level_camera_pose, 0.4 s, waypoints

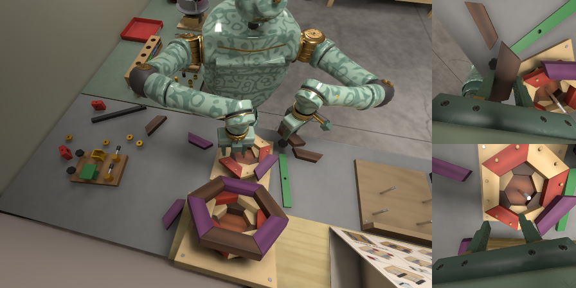R 57 635 337, 0 100 0, 100 0 4, 56. L 273 650 419, 0 100 0, -82 0 -57, 36. Base. Camera 790, -1 87 50, 100 1 0
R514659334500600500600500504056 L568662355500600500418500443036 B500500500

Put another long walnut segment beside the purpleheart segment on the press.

R494660343500600501584500554056 L554661351499600500407499464027
